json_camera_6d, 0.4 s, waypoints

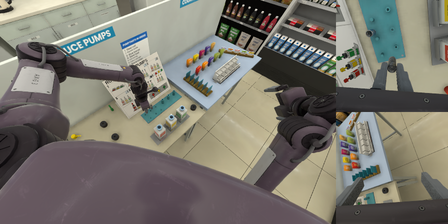R 411 -31 467, 20 -15 97, 44 90 5, 110. L -146 -20 790, 0 49 87, 42 79 -45, 17. Base. Camera 1581, 0 -50 -87
{"right": {"position": [0.411, -0.031, 0.467], "rotation": [0.875, -0.419, -0.243, 0.442, 0.896, 0.046], "gripper": 0.110}, "left": {"position": [-0.146, -0.020, 0.790], "rotation": [0.907, -0.369, 0.205, 0.422, 0.787, -0.450], "gripper": 0.017}, "base": [0.000, 0.000, 0.000]}

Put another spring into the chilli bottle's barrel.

{"right": {"position": [0.412, -0.031, 0.467], "rotation": [0.875, -0.419, -0.243, 0.442, 0.896, 0.046], "gripper": 0.110}, "left": {"position": [-0.066, 0.036, 0.668], "rotation": [0.996, -0.077, 0.041, 0.087, 0.865, -0.495], "gripper": 0.013}, "base": [0.000, 0.000, 0.000]}
